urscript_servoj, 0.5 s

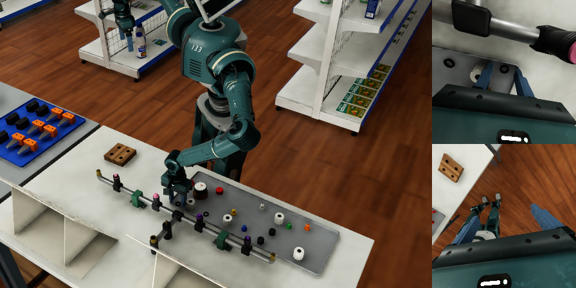R joints -11 113 36 129 -58 93 -131, 300 -296 1226, 0 0 -100, 0 -100 0, 110. L joints 82 71 -123 112 -110 55 -99, 340 349 870, 0 -1 -100, 54 -84 0, 46. Torso joints 508. Base. Camera 721 1441 2127, -34 -68 -65, -90 44 1
servoj([-0.1985, 1.9682, 0.6263, 2.2453, -1.0124, 1.6278, -2.2867]) # right
rq_move(0) # right
servoj([1.4390, 1.2414, -2.1384, 1.9541, -1.9147, 0.9528, -1.7311]) # left
rq_move(149) # left
set_torso([0.508])
set_base([0.000, 0.000, 0.0000])

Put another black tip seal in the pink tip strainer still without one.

servoj([1.4319, 1.2350, -2.1397, 1.9538, -1.9224, 0.9475, -1.7207]) # left
rq_move(191) # left
